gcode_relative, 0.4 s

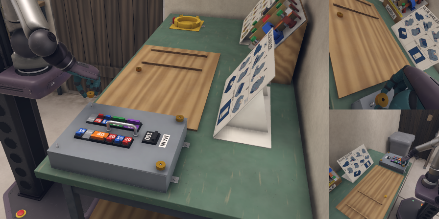R 365 -118 124, 0 1 -100, 77 64 1, 12, tips 16 28 124, 15 65 125, 7 45 63, -10 43 56, -22 42 51. Base. Camera 844 -919 672, -21 80 -56, 96 26 1

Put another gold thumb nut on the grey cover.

G91 G1 X-0.1 Y1.0 Z-8.4 A-0.3 B0.0 C0.0 S0.0
M100 (thumb) -0.4 2.8 -0.7
M100 (index) 0.7 -3.5 -1.0
